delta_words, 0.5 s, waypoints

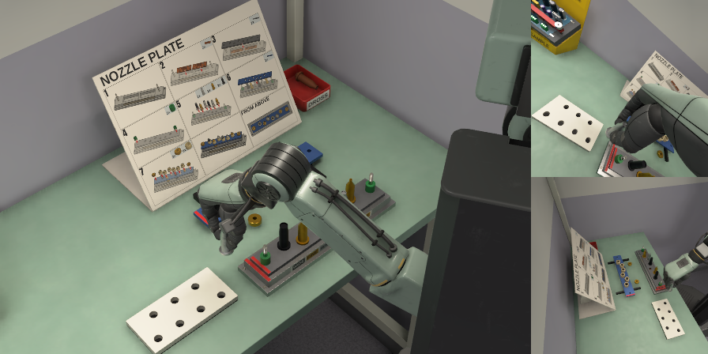R -91 1071 950, -1 100 0, -66 0 75, 3, tips 20 40 148, 21 71 150, 8 54 76, -13 52 68. Base. Camera 1235, -1 70 71, 100 2 0

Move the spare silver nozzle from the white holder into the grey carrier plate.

R right 146 down 9 away 124 tipaway 0 close 3t502518494i503482494m500500500r500500500 B500500500
